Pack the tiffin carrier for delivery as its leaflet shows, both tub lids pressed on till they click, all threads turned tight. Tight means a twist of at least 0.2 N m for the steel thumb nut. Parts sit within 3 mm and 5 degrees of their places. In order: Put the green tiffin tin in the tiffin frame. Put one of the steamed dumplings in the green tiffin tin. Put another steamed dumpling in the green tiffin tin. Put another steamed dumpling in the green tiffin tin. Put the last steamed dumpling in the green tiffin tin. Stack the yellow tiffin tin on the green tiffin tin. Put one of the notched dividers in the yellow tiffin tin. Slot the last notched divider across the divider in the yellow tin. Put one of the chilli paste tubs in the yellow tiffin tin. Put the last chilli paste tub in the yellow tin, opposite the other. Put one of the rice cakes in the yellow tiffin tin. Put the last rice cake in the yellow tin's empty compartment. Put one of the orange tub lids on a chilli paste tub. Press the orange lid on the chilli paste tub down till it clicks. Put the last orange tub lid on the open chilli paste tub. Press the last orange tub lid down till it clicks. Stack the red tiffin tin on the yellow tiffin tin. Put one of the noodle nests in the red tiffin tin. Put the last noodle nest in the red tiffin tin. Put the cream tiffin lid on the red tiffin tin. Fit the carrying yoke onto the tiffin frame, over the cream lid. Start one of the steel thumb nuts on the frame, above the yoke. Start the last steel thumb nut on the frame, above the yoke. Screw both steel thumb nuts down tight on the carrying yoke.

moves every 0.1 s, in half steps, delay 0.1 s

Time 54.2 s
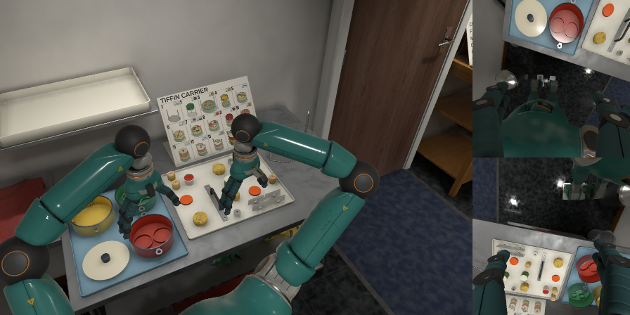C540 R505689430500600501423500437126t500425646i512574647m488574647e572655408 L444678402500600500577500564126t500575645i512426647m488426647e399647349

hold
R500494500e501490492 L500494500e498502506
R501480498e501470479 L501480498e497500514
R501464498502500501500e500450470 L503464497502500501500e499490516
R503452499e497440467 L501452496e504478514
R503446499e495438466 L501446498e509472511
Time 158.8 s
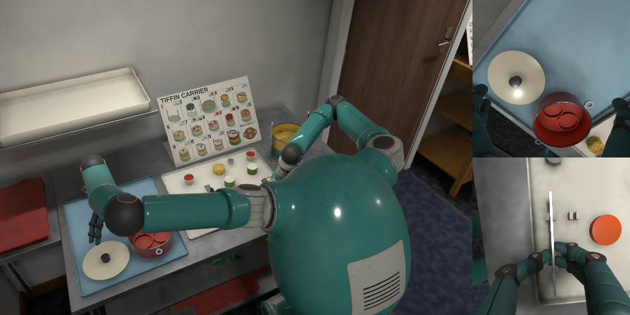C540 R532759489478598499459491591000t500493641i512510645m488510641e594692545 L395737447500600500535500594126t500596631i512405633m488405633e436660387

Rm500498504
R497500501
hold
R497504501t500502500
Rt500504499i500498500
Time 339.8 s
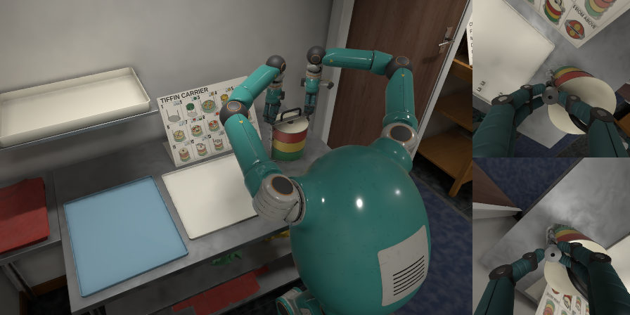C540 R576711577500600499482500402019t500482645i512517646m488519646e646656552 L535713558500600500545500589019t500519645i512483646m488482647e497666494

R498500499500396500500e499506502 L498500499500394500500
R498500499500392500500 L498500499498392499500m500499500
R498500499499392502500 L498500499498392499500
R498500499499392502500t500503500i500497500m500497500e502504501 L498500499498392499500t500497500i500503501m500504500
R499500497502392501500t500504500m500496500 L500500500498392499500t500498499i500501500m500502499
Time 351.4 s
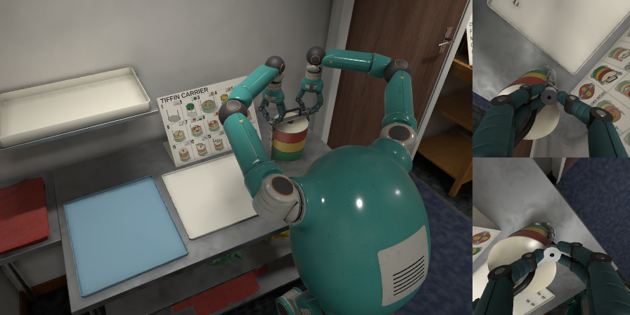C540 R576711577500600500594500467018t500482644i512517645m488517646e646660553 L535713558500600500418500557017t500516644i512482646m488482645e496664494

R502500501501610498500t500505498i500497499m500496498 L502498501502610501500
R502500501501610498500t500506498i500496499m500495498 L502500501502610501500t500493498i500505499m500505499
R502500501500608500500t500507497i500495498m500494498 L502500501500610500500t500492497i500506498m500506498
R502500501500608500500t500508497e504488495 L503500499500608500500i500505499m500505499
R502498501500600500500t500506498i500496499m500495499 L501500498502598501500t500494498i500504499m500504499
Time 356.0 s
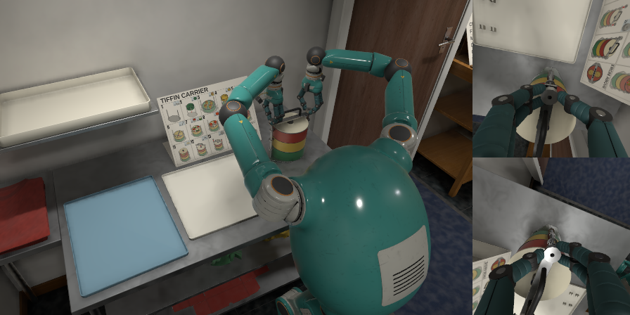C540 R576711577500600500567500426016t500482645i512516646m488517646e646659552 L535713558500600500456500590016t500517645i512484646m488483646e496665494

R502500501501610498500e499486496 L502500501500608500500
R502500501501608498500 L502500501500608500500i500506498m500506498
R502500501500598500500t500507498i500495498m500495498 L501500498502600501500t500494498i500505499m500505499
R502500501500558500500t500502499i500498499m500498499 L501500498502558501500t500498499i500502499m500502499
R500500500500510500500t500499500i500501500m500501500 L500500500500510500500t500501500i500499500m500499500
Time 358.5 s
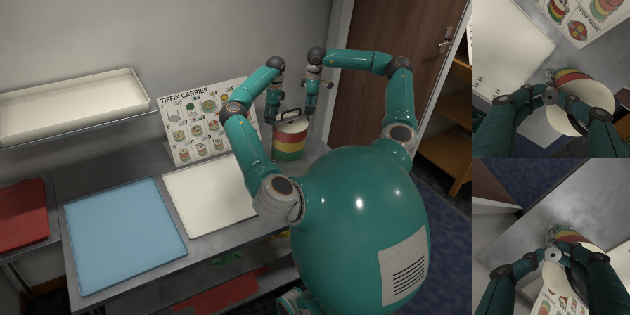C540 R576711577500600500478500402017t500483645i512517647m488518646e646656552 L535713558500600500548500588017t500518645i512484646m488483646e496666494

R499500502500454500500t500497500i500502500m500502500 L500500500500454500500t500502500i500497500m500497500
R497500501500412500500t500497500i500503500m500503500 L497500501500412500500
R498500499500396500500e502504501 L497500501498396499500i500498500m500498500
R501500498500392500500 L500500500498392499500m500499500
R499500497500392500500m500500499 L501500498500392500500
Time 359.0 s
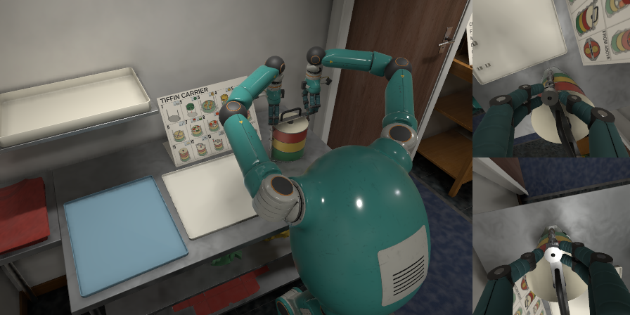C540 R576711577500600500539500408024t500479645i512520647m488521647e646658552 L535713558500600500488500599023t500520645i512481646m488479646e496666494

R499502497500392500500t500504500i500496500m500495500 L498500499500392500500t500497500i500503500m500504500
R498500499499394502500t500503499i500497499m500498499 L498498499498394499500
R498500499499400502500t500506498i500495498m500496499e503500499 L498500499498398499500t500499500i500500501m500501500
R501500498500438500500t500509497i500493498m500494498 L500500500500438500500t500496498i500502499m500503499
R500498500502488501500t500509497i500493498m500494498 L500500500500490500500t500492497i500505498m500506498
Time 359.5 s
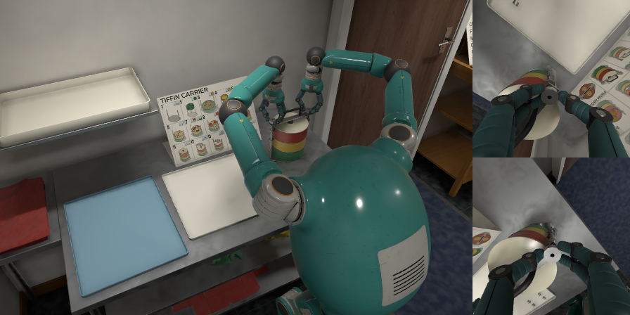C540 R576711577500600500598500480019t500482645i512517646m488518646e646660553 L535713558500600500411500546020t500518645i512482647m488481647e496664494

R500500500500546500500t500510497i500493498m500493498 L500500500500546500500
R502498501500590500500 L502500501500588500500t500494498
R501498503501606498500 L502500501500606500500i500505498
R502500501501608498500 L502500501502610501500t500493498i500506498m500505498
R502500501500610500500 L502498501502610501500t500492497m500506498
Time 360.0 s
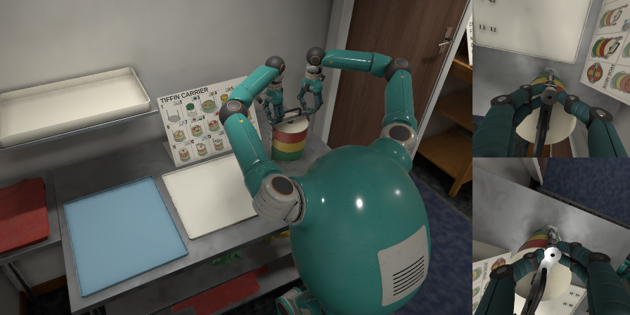C540 R576711577501600500567500426016t500483645i512516646m488517646e646659552 L535713558500600500456500590017t500517645i512483646m488482646e496665494

R502500501500610500500e499486496 L501498498500610500500i500507498
R502500501500608500500 L501500498500608500500t500491497m500507498
R502498501500598500500t500506498i500495499m500495499 L501500498502598501500t500493498i500505499m500505499
R502500501500560500500t500502499i500498499m500498499 L500498500502560501500t500497499i500501499m500501499
R500500500t500499500i500501500m500501500 L500498500500518500500t500501500i500499500m500499500
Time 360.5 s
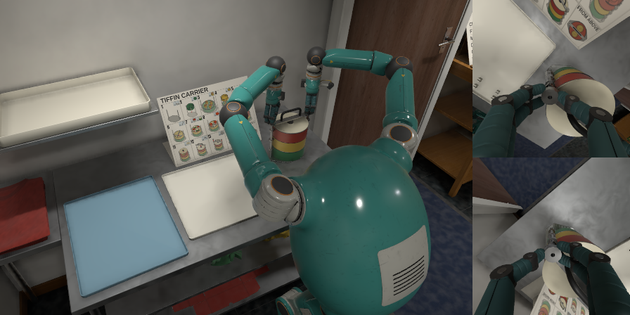C540 R576711577500600500478500402017t500483645i512517646m488518646e646656552 L535713558500600500548500588017t500517645i512483646m488483646e497666494

Rt500498500i500502500m500502500 Lt500502500i500497500m500497500
Rt500498500i500502500m500502500 L498500499500498500500
R500500500500498500500
Rt500499500
R500500500500492500500 L500500500500492500500t500500499
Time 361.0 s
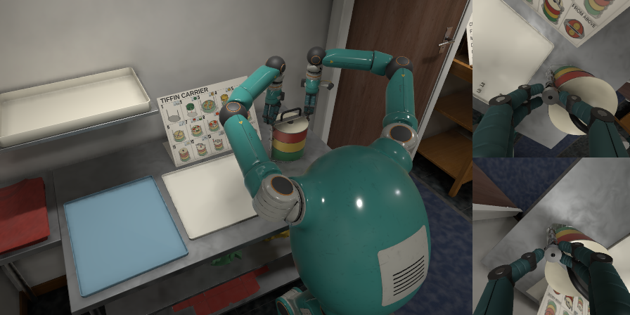C540 R576711577500600500475500403022t500480645i512519646m488520646e646656551 L535713558500600500550500586022t500520645i512480646m488480646e496666494

R498500499500454500500m500499500 L500500500500454500500m500501500
R498498499500412500500 L499500502498414499500
R498500499500394500500 L497500501498396499500
R498500499500392500500e497502501 L498500499500392500500
R498500499500394500500 L498500499500392500500
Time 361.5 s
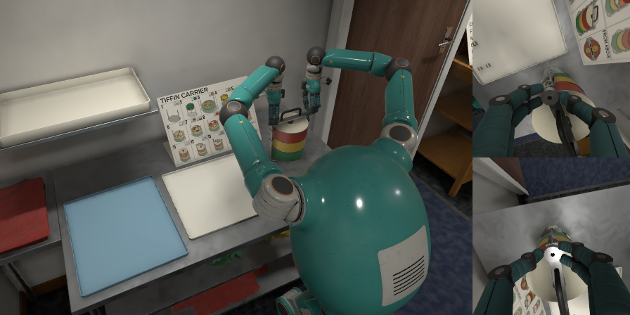C540 R576711577500600500540500408022t500480645i512519646m488520646e646658552 L535713558500600500488500599023t500520644i512480646m488480646e497666494

R498500499500394500500t500503500i500497500m500497500 L498500499498392499500t500498501i500503500m500499500
R500502500500392500500t500502500i500499500m500499500 L498500499498392499500t500500501i500501500m500501500
R500500500499398502500t500505498i500496499m500496499 L500500500498400499500t500496499i500503499m500505499
R501500498500438500500t500509497i500494498m500494498 L501500498500438500500t500492497i500506498m500508498
R501500498500490500500t500509497i500493498m500493498 L500500500500488500500t500492497i500506498m500508498
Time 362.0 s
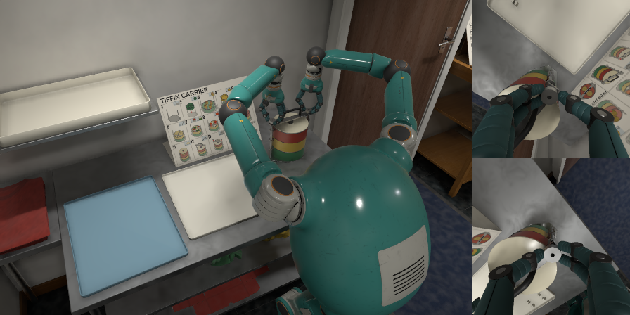C540 R576711577500600500598500480019t500482645i512517646m488518646e646660553 L535713558500600500412500547019t500518645i512482646m488481646e496664494

R500500500500546500500t500506498i500496499m500496499e499490497 L499500502500546500500t500492497i500507498m500508498
R502498501500588500500m500495499 L502500501500590500500
R502498501500606500500t500506498 L502500501502608501500
R502500501500610500500 L500500500502610501500t500492497
R502500501500612500500t500508497i500495498m500494498e499486496 L500498500502610501500
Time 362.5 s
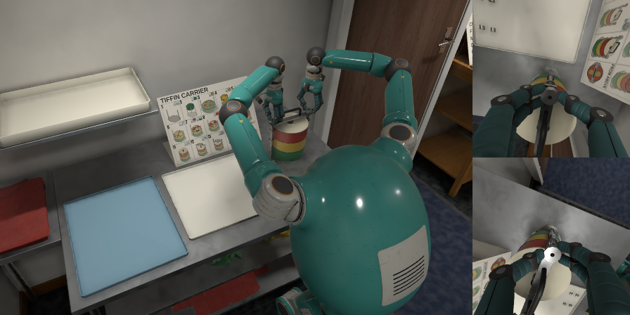C540 R576711577500600500567500426017t500482645i512516646m488517646e646659552 L535714558500600500456500590017t500517644i512483645m488483646e496665494

R502500501498610499500t500509497 L502498501500610500500
R502498501499608497500i500494498m500493497 L500500500500608500500
R502500501501600498500t500507498i500496499m500495498 L500500500502598501500t500494498i500504499m500505498
R500500500500560500500t500502499i500498499m500498499 L500498500502560501500t500498500i500501500m500502500
R500498500500510500500t500499500i500501500m500501500 L498500499500510500500t500501500i500499500m500499500
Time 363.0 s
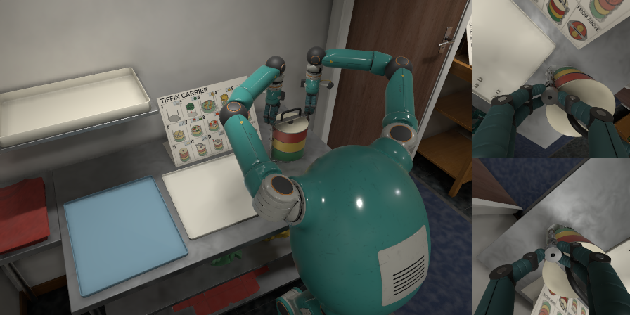C540 R576711577500600500478500403017t500483645i512517646m488518646e646657552 L535713558500600500548500588017t500517645i512483646m488483646e497666494

R500500500500454500500t500497500i500502500m500502500 L498500499500454500500t500502500i500498500m500498500
R498500499500410500500 L498500499500410500500
R498500499500394500500e499506502 L498500499500394500500
R498500499499392502500 L500500500498394499500t500499499
R498500499499392502500 L500500500498392499500
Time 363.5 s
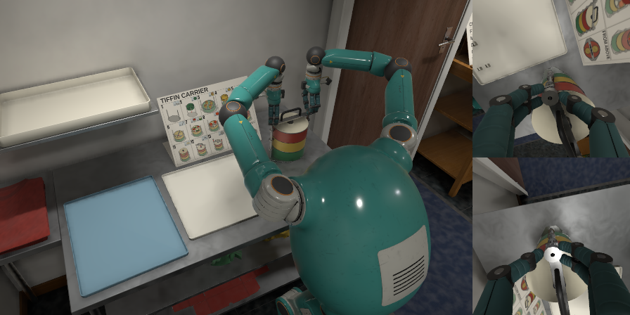C540 R576711577500600500540500408022t500480645i512519646m488520646e645658552 L535713558500600500487500599022t500520645i512481646m488480646e496666494

R498500499500394500500t500503500i500497500m500497500e500502500 L500500500498392499500t500497501i500502501
R498500499502392501500t500501500i500499500m500499500 L498500499500392500500t500499500i500501500m500502499
R499500497501398503500t500505499i500497499m500496499 L499500497500400500500t500495499i500504499m500505499
R501500498500440500500t500508497i500493498m500494498 L500500500500440500500t500492497i500506498m500508498
R500500500500490500500t500509497i500492498m500494498 L499500502498490499500t500492497
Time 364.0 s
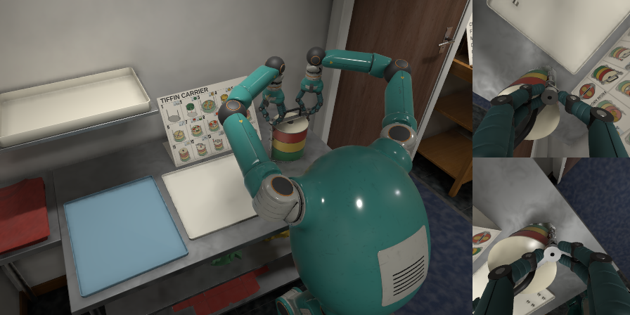C540 R576711577500600501598500480019t500482645i512518646m488518646e646660553 L535713557500600500412500547018t500518645i512483646m488481646e496664494

R499500502500546500500 L500500500500546500500t500491497i500507498m500508498
R501500503500590500500t500505498i500496499m500496499 L502500501502588501500
R501500503500606500500e499490497 L502500501500606500500
R502500501500610500500t500506498i500495498 L502500501500610500500
R502500501500612500500t500507498m500495499 L502500501502612501500
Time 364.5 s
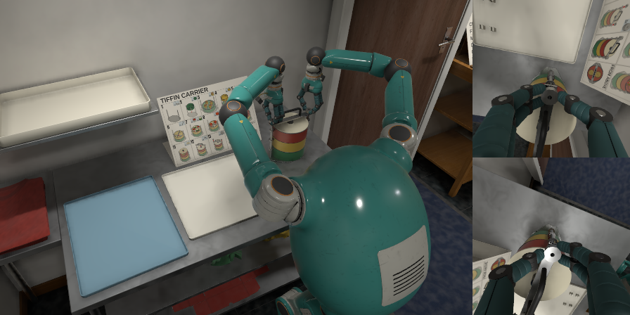C540 R576711577500600500567500426017t500482644i512517646m488517646e646659552 L535713558500600500456500590017t500517645i512484646m488483646e496665494

R502500501498610499500t500508497i500494498m500494498 L500500500502610501500
R502500501498608499500t500509497i500493498m500493498e501490496 L500500500500608500500
R502500501501598498500t500506498i500495499m500495499 L500500500500598500500t500493498i500504499m500505499
R502500501501558498500t500502500i500498500m500498500 L500500500502560501500t500498499i500501499m500502499
R500500500500508500500t500499500i500501500m500501500 L500500500502510501500t500501500i500499500m500499500
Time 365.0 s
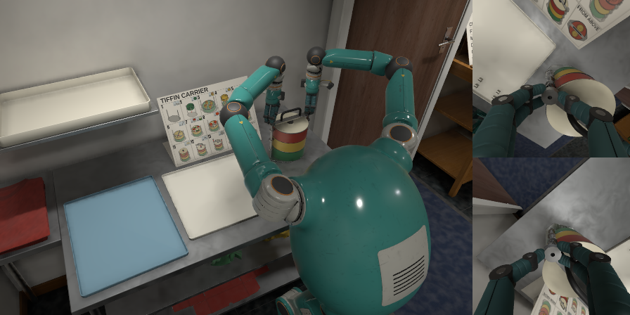C540 R576711577500600500478500403017t500483645i512517646m488517646e646657552 L535714558500600500549500587017t500517645i512484646m488483646e497667494

R500500500500454500500t500498500i500502500m500502500 L498500499500454500500t500502500i500498500m500498500
R500500500500412500500 L498500499498410499500t500502500i500498500m500498500
R498500499500396500500t500499500e499506502 L497500501498394499500
R498500499500392500500 L500500500500392500500i500499500
R498500499499392502500 L500498500500394500500
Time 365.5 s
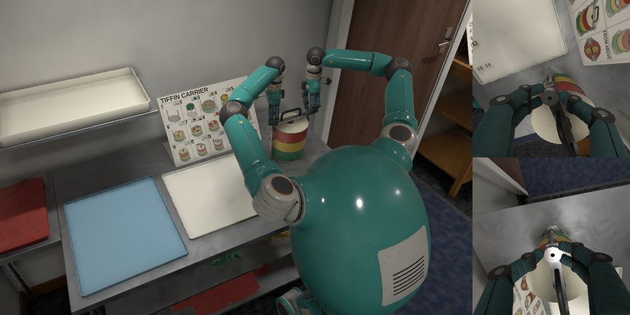C540 R576711577501600500539500408022t500480645i512519646m488520646e646658552 L535714558500600500487500599023t500520645i512481646m488480646e496666494

R498500499499392502500t500503500i500497500m500496500e502504501 L498498499498394499500t500497500i500502501m500499500
R498500499500394500500i500498499m500498499 L498500499498392499500t500498500i500500501m500502500
R499500497500400500500t500506498i500495499m500495499 L501500498500400500500t500495498i500503499m500504499
R501500498500438500500t500510496i500493497m500494497 L501502498500440500500t500492497i500506498m500508498
R502500501500488500500i500492497m500495498 L500500500500488500500t500492497i500506498
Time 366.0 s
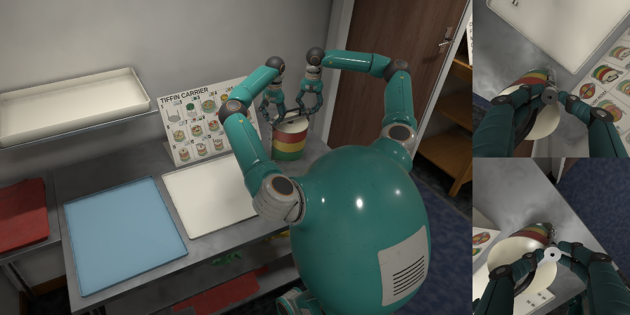C540 R576712577500600500598500480018t500482645i512518646m488517646e645660553 L535713557500600500412500547019t500518645i512482646m488481646e496664494

R502500501500546500500t500509497i500492498m500494499 L500500500500544500500t500491497i500507498m500507498
R501498503500590500500t500509497m500494499e504488495 L502500501500588500500m500507498
R501498503500608500500 L502500501500608500500
R502500501501610498500 L502500501500610500500
R502500501501608498500 L502500501502610501500
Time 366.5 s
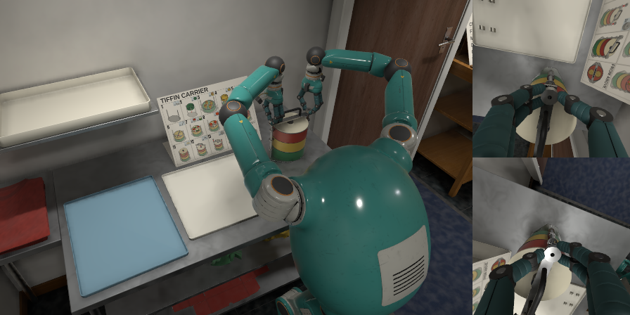C540 R576712577500600500567500426017t500482645i512516646m488517646e646659552 L535714558500600500456500590017t500517644i512483646m488483646e496665494

R502500501500610500500 L500500500502610501500
R502500501500608500500e501490496 L501500498502608501500
R502500501501600498500t500507497i500495498m500495498 L500500500500600500500t500493498i500505499m500505499
R502500501501560498500t500502499i500498499m500498499 L500500500500560500500t500498500i500501500m500501500
R500500500500510500500t500499500i500501500m500501500 L500500500500510500500t500501500i500499500m500499500
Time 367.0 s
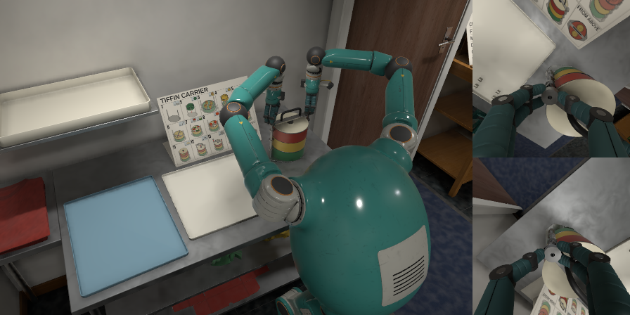C540 R576712577501600500478500403017t500483645i512517646m488517646e646657552 L535714558500600500549500587017t500517645i512483646m488483646e497667494

R500500500499454502500t500498500i500502500m500502500 L498500499500454500500t500502500i500498500m500498500
R499500502499412502500t500498500i500502500m500502500 L498500499500410500500
R498500499500394500500e497502501 L498500499500394500500
R498500499502392501500 L497500501498392499500t500499499
R498500499502394501500 L500500500498394499500
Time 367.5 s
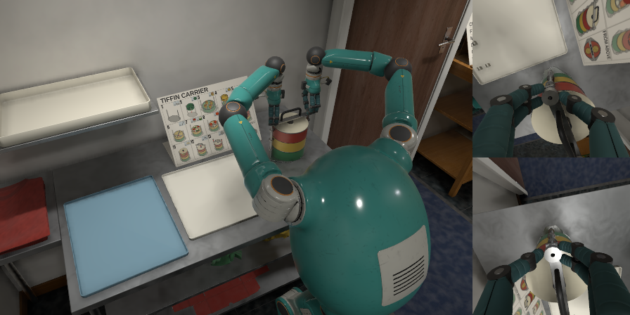C540 R576712577500600500539500408022t500480645i512519646m488520646e646658552 L535714558500600500488500599022t500520645i512481646m488480646e496666494

R501500498500392500500t500503500i500496500m500497500 L500500500500392500500t500497500i500503500m500499500
R499500497500390500500t500501500i500498500m500499500 L498500499500392500500t500499500i500502500m500502500
R498500499499398502500t500505499i500496499m500496499e499506502 L499500497498400499500t500495499i500505499m500505499
R499500497500440500500t500509497i500494498m500494498 L500500500498440499500t500491497i500507498m500509498
R500498500500490500500i500493497m500494498 L499500502500488500500
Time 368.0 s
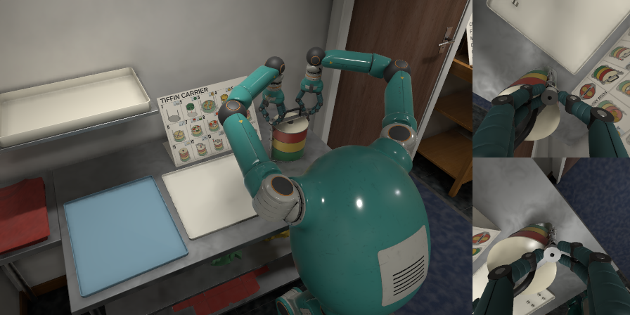C540 R576712577500600500598500480019t500481645i512517646m488518646e646660553 L535714557500600500412500547018t500518645i512483646m488481646e496665494

R500498500500546500500i500493498m500494499 L500500500500544500500i500506498
R502500501500588500500t500506498i500495499m500496499 L502500501500588500500i500507498m500507498
R501500503500606500500e504488495 L501500503502608501500t500492497i500508497
R501500503500610500500m500495499 L502500501502610501500m500507498
R502498501501610498500t500508497i500494498m500494498 L502500501502610501500
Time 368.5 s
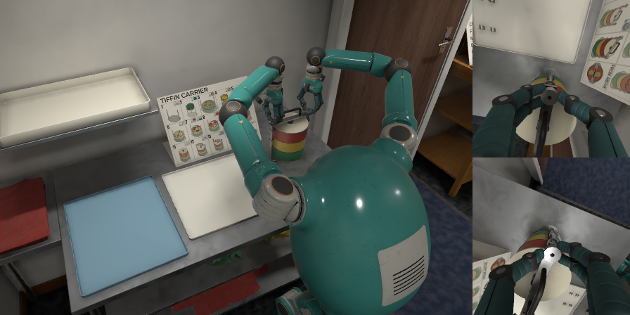C540 R576712577500600500567500426017t500482645i512516646m488517646e646659552 L535714558500600500456500590016t500517644i512484646m488482646e496666494

R502500501500610500500m500493498 L502500501500610500500
R502500501500608500500t500509497i500493498 L503498499500608500500
R502498501500600500500t500507498i500495498m500494498e499486496 L503498499502600501500t500493498i500505499m500505499
R500500500500558500500t500502499i500498499m500498499 L500500500502560501500t500498499i500502499m500502499
R500500500t500499500i500501500m500501500 L498500499500516500500t500501500i500499500m500499500
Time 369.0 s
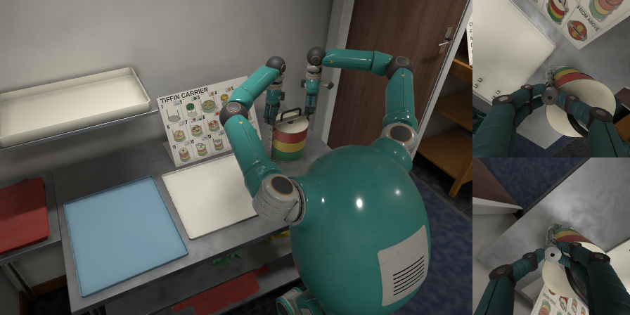C540 R576712577500600500478500402017t500483645i512517646m488517646e646657552 L535714558500600500549500587017t500517645i512484646m488482647e497667494

Rt500498500i500502500m500502500 Lt500502500i500498500m500498500
Rt500498500i500502500m500502500 L500500500i500498500m500497500
Lm500498500
Ri500501500
R500500500500492500500 L500500500500492500500
R500500500498454499500 L500500500500454500500
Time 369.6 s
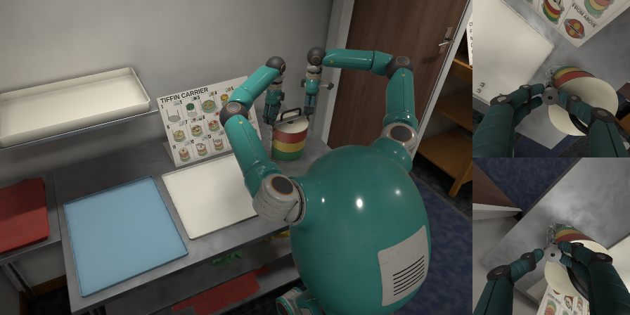C540 R576712577500600500476500403022t500480645i512519646m488520646e646656551 L535714558500600500550500586022t500520645i512482646m488479647e497667494

R497500501498414499500 L498500499500414500500
R497500501500396500500 L498498499500396500500
R498500499502394501500 L498498499500394500500
R499500497500392500500e504504499 L500500500498392499500
R499500497500394500500 L500500500498394499500t500501500i500499500
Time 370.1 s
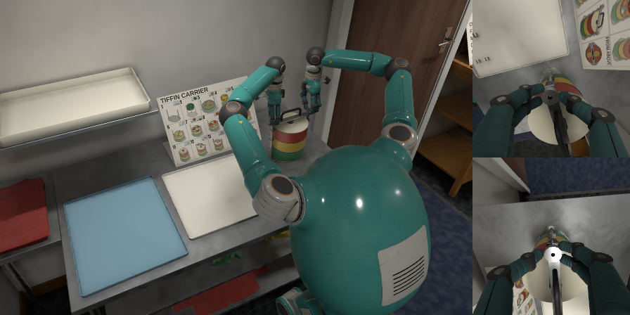C540 R576712577501600500549500413023t500480645i512520646m488520646e645659552 L535713558500600500477500597022t500520645i512481646m488479647e496666494

R498500499499392502500i500501500m500501500 L498500499500392500500i500498500
R500500500499398502500t500503500i500496500m500497500 L498500499500398500500i500499500m500504500
R500500500500438500500i500495500m500496500 L500500500498438499500m500505500
R500500500500478500500t500504500m500496500 L500500500500478500500t500501500i500499500m500505500
Rt500499500i500495500m500501500 Lt500497499i500502499m500503499
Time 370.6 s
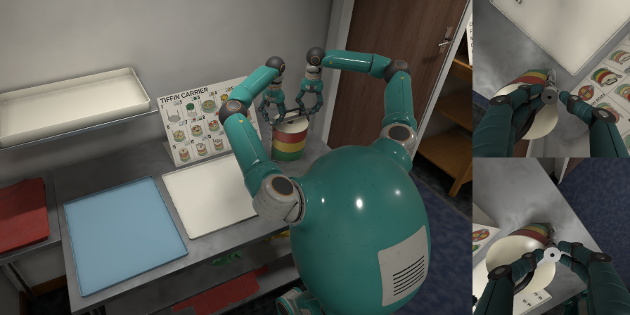C540 R576712577500600500598500482020t500481645i512517647m488519646e645661553 L535713558500600500410500545023t500521645i512480646m488481647e496665494

Rt500508497i500494498m500494498 Lt500487496i500510497m500509496
Rt500517493i500487495m500486495 Lt500479491i500516494m500516493
Rt500519492i500487494m500485495 Lt500481491i500515494m500516493
Rt500516493i500488495m500487495 Lt500486494i500511496m500513495
Rt500516493i500488495m500487495 Li500511497
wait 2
R500500500500522500500 L500498500500522500500
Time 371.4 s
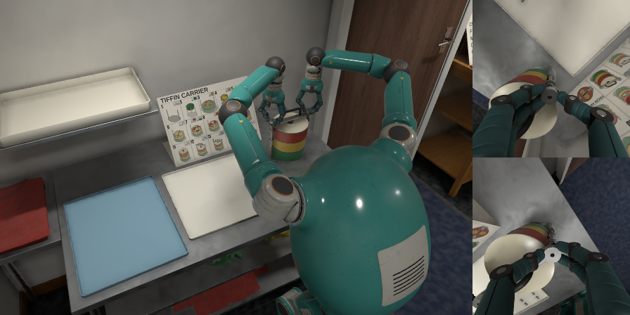C540 R576712577500600500599500483015t500483645i512515646m488517646e646661553 L535714558500600500410500543015t500516644i512483645m488484646e496665494

R500500500500546500500e499490497 L500500500500546500500
R500500500500554500500 L500500500500554500500
R500500500500552500500 L500500500500552500500
R500500500501552498500 L500500500500552500500
R500500500501554498500 L500498500502554501500
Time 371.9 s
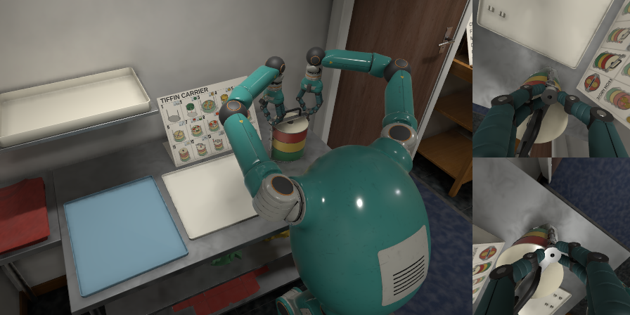C540 R576712577500600500586500448015t500483645i512515646m488517646e646659553 L535714558500600500432500573015t500517644i512483646m488484646e496665494

R500500500500554500500 L500498500502554501500
R500500500500554500500 L500500500500554500500t500485494i500512495m500514495
R500500500500552500500 L500500500500554500500t500482492i500514494m500515494
R500500500500552500500t500518493i500487495m500486495 L500498500502552501500t500480491i500516494m500517494
R500500500500554500500t500520491i500485494m500484494e501490496 L500498500502552501500t500479490i500517494m500518493
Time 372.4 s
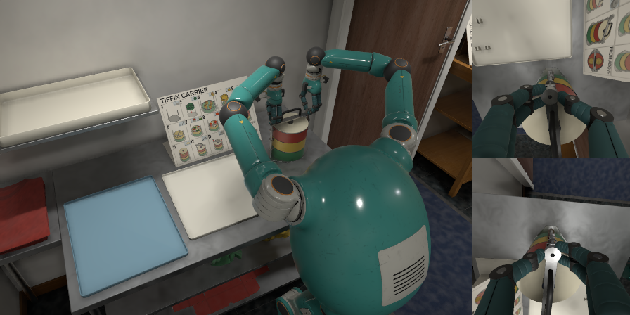C540 R576712577501600500550500413015t500483645i512515646m488517646e645659552 L535714558500600500477500597015t500517644i512484645m488485646e497666494

R500500500500552500500t500522490i500483493m500482493 L500500500500552500500m500517493
R500500500501538498500t500523489i500482492m500481492 L500500500500540500500
R499500502501524498500 L500500500500526500500
R499500502500520500500 L500500500500520500500
R500500500500500500500 L500500500500500500500
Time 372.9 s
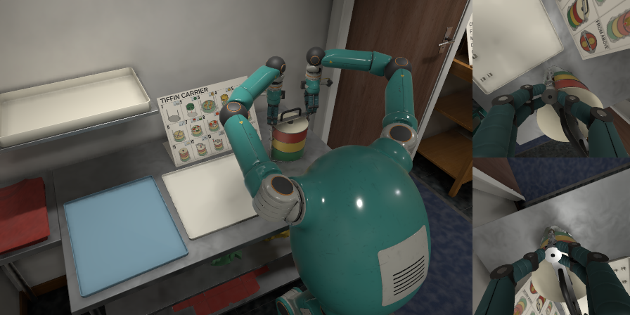C540 R576712577501600500513500401014t500484644i512515646m488517646e645657552 L535714558500600500516500599015t500517644i512484646m488485646e497667494

hold
hold
hold
hold
R500500500500504500500
R500500500500520500500
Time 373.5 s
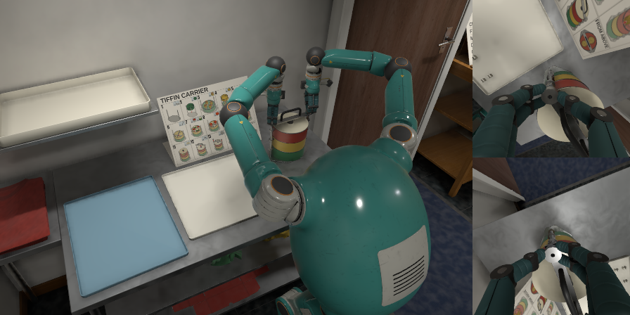C540 R576712577501600500512500401014t500484645i512515646m488517646e645657552 L535714558500600500515500599015t500516644i512484646m488485646e497667494

R500500500500538500500
R500500500500548500500
R500500500501546498500
R500500500501528498500
R500500500499484502500 L500500500500500500500
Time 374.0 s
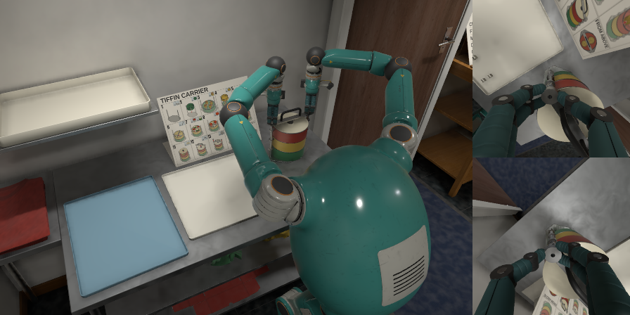C540 R576712577501600499479500402015t500484645i512514646m488517646e645657552 L535714558500600500515500599015t500516644i512484646m488485646e497667494

hold
hold
hold
hold
R500500500501518498500t500517493i500487495m500485495 L500500500500512500500
R500500500501534498500t500519492i500485494m500483494 L500500500500522500500
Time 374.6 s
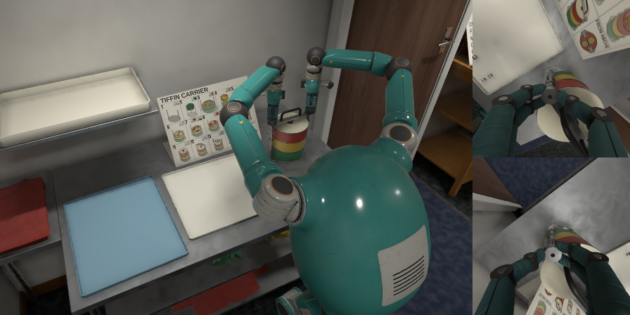C540 R576712577501600499486499401014t500484645i512515646m488517646e646657552 L535714558500600500516500599015t500516644i512484646m488485646e497666494

R500500500500526500500t500521490i500483493m500481493 L500500500500516500500
Rt500523488i500482492m500480491
Rt500523489 Li500518492
hold
Rt500517492i500487494m500485494 Lt500484493i500513494m500512495
Rt500506498i500495499m500495499 Lt500494498i500505499m500504499
Rt500499500i500501500m500501500 Lt500501500i500499500m500499500
Rt500498500i500502500m500502500 Lt500502500i500498500m500498500
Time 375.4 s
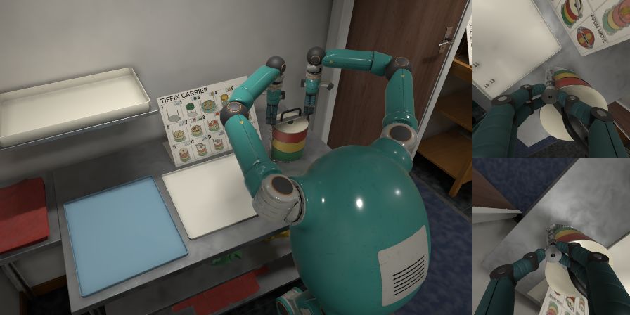C540 R576712577501600499473499404016t500483645i512515646m488518646e646657552 L535714558500600499524501597016t500517644i512483646m488485646e497667495

Rt500497500i500503500m500503500 Lt500503500i500497500m500497500
Rt500497500i500504500m500503500 Lm500497500
Rt500497500i500504500m500503500 Li500498500m500497500
Ri500504500m500501500
Lt500499500
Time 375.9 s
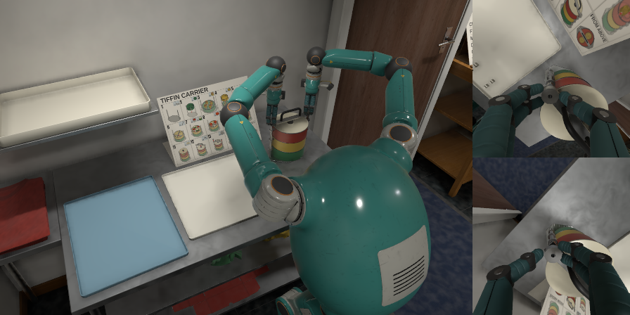C540 R576712577501600499472499404024t500479645i512519646m488522647e646657552 L535714558500600500525501597023t500521644i512480646m488481646e497667494

Ri500502500
Rt500499500 Lt500501500i500499500m500498500
Ri500501500 Lt500503501i500498501m500497501
Rt500499500i500501500m500501500
Rt500499500 Lm500498500
Lt500502500
R500496500 L500496500
R500474500 L500472500t500501500
